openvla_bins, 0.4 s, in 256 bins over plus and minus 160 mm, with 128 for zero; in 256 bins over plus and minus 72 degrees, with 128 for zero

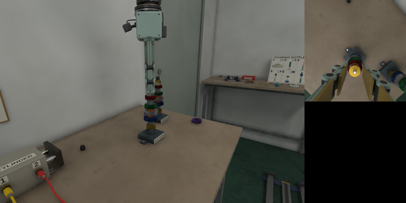R -9 -62 614, 2 95 31, -5 -31 95, 40. Camera 351, -2 -95 -30

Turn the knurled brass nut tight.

128 128 128 126 69 109 58
